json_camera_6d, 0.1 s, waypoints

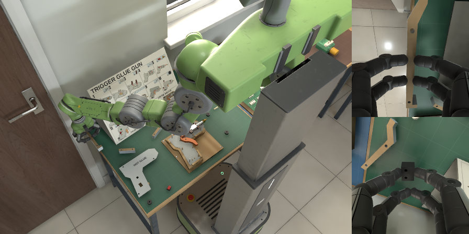R 73 -217 1607, -3 49 87, -46 76 -45, 15, tips 19 -19 146, 18 12 146, -18 6 144, -18 -6 144. L -402 88 1441, 7 54 84, 78 -55 30, 7, tips 18 12 129, 18 -11 130, -18 -12 130, -18 11 130. Base. Camera 2009, 0 -58 -81
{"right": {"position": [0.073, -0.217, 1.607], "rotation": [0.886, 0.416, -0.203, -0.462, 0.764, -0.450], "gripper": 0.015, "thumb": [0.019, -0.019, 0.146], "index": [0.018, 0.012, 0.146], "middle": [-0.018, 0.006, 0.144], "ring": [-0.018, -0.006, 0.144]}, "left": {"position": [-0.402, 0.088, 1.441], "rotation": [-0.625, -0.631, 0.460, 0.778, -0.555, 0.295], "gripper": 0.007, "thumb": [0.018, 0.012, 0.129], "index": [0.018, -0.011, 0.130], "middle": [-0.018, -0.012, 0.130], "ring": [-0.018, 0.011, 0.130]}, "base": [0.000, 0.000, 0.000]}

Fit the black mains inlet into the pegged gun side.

{"right": {"position": [0.069, -0.168, 1.563], "rotation": [0.997, -0.061, 0.046, 0.077, 0.832, -0.550], "gripper": 0.000, "thumb": [0.019, -0.008, 0.142], "index": [0.018, -0.003, 0.141], "middle": [-0.018, -0.003, 0.139], "ring": [-0.018, 0.003, 0.139]}, "left": {"position": [-0.394, 0.072, 1.390], "rotation": [-0.617, -0.638, 0.460, 0.783, -0.556, 0.279], "gripper": 0.000, "thumb": [0.018, 0.007, 0.127], "index": [0.018, -0.002, 0.124], "middle": [-0.018, -0.001, 0.124], "ring": [-0.018, 0.000, 0.124]}, "base": [0.000, 0.000, 0.001]}
